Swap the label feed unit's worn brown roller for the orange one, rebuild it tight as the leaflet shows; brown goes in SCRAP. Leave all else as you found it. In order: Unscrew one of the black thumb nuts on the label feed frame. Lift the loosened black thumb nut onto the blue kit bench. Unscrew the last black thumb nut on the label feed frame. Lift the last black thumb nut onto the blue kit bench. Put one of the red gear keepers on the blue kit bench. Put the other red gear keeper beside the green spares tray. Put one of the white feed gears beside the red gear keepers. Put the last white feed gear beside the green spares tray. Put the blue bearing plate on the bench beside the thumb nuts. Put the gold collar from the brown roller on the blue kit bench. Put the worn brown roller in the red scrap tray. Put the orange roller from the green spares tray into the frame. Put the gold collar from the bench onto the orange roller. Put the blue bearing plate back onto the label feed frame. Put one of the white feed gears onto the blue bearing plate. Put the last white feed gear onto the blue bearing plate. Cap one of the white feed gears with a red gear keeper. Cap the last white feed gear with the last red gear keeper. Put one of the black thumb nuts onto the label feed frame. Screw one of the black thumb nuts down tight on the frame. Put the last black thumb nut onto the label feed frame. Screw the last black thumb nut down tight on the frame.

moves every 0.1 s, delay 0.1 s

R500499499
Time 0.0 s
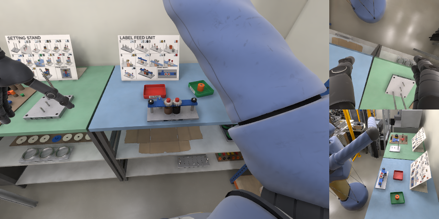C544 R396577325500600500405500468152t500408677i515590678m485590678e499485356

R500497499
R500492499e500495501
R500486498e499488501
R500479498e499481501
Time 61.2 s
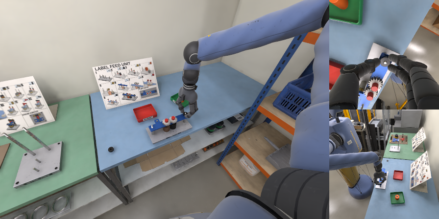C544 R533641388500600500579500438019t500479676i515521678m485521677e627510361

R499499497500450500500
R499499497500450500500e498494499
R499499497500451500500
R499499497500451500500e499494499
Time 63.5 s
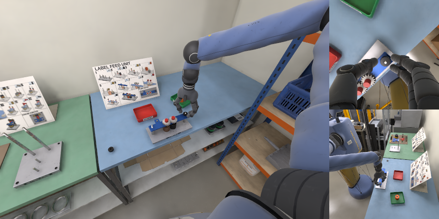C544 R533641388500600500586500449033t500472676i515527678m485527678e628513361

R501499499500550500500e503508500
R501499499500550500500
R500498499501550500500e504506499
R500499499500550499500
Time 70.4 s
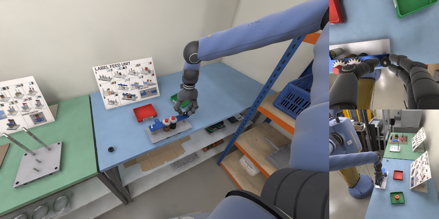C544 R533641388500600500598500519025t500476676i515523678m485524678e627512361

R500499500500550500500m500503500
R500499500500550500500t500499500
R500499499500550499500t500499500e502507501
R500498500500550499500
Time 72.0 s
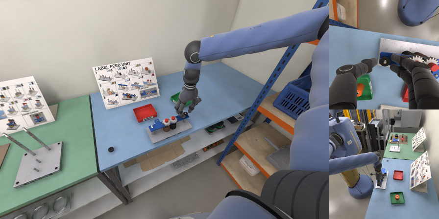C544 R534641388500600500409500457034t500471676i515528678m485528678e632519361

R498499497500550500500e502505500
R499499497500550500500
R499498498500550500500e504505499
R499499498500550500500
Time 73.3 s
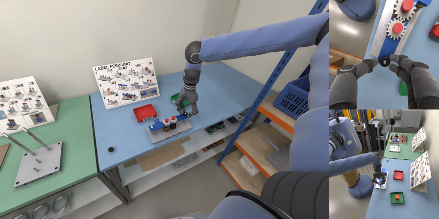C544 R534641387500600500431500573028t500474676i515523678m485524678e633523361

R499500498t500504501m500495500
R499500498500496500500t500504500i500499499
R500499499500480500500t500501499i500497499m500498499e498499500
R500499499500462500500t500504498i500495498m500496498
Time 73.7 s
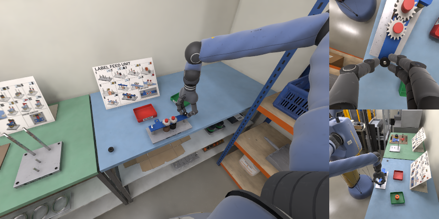C544 R534642387500600500430500571021t500477677i515521679m485521679e633523361

R500499499500452500500t500506497i500492498m500495498e499496499
R500499500501450500500
R500498500501449500500t500507498m500495499e499496499
R500498500500450500500
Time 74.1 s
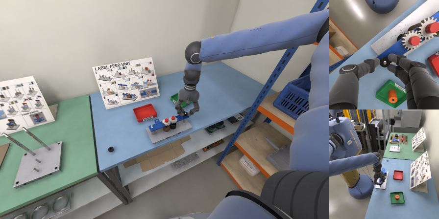C544 R534642387500600500401500517020t500478676i515520678m485520678e632521361

R499498500500450499500i500493498e498496501
R499499500500450500500
R498498500500450500500e498495500
R499498500500450500500
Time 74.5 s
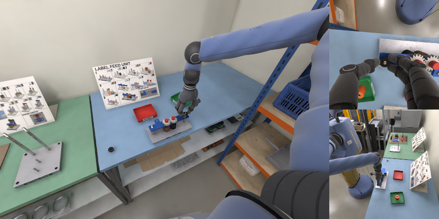C544 R534642388500600500415500447019t500478676i515520678m485520678e631519361

R498498500501450500500e497495500
R498499500501450500500
R498498500501450500500e497495500
R498499500500450500500
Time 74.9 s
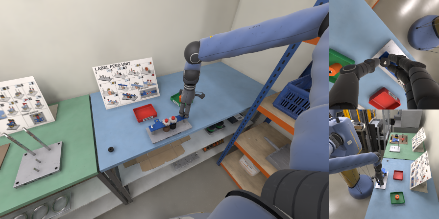C544 R534642388500600500472500404019t500478676i515520678m485520678e630517361

R497499499500450500500e498495500
R497498499500450500500
R498498499500450500500e499494499
R498499498500450500500
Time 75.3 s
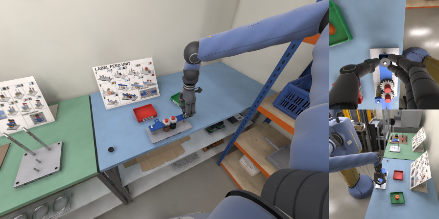C544 R533642388500600500543500410019t500478676i515520678m485520678e628514361

R498498498500450500500
R498498498500450501500e499497499
R498499497500450501500
R498498497501450501500e499495498
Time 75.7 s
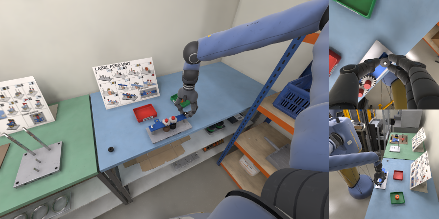C544 R533642388500600500592499461019t500478676i515520678m485520678e627511361

R498499497500450500500
R499499497500450500500e499495499
R499498497500450500500
R499498497500464500500
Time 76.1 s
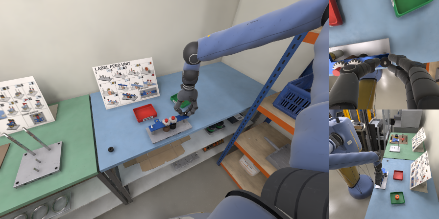C544 R533642387500600500595500532019t500478676i515520678m485520678e626508361

R499499498500484500500
hold
hold
R499498498t500504499i500495499m500496499
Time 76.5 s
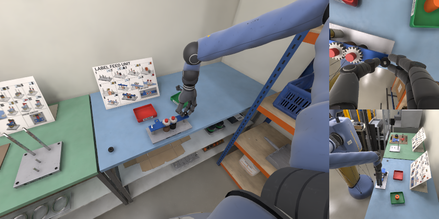C544 R533642387501600500579499561019t500478676i515520678m485520678e625508361

R499498498500504501500t500501500i500499500m500499500e508512499
R499497499500520500500t500499500i500501500m500501500e511520501
R499497499500537500500t500497500i500502500m500502500
R499498499500547500500t500496500i500503500m500503500e505511501
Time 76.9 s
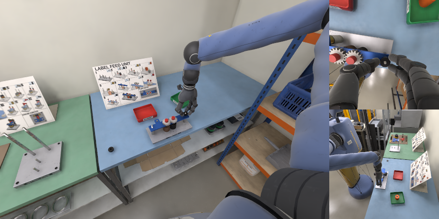C544 R533641387500600500589500546022t500477676i515521679m485522679e627511361

R499498500500550500500t500494500i500507499m500505499
R499498500500550500500t500496500i500507499
R499499500500550500500i500505499e504508500
R500499500500550500500t500499500i500501500
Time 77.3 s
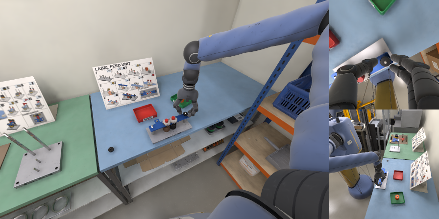C544 R533641388500600500597500476033t500472676i515527678m485527678e629515361

R500499500500550500500e502506500
R500499500500550499500
R500498499500550499500
R500499499500550500500e505507499
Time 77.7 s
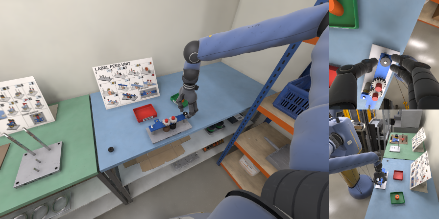C544 R533641388500600500556500417034t500471676i515528678m485528678e630517362

R501499499501549500500
R501498499501549500500e503506499
R501498499500548500500e502498498
R500498499500549500500
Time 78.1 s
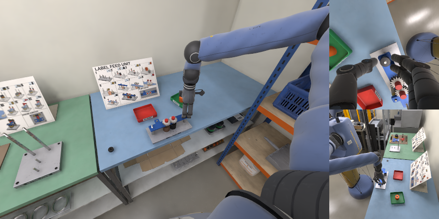C544 R534641388500600500488500401034t500471676i515528678m485528678e631519361

R500498498500549500500
R501499497500550500500e504507499
R501499498500550500500
R500499498500550500500
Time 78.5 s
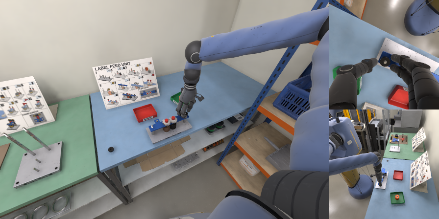C544 R534641388500600500425500433034t500471676i515528678m485528678e632519361

R499499497500550500500e502506500
R499498497500550500500
R499497498500550500500
R500499497500550500500e504506499
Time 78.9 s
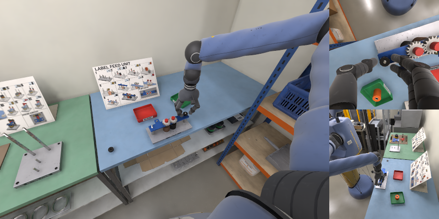C544 R534641388500600501400500500034t500471676i515528678m485528678e632521361

R499499497500550500500
R498499497500550500500
R499499498500539500500e502505500
R500498499500519500500
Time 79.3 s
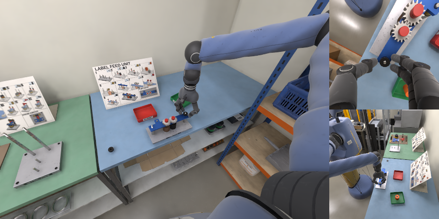C544 R534641387500600500425500566034t500471676i515528678m485528678e633523361

R499498499500505500500
hold
hold
Rt500505500i500495500m500495500
R500499499
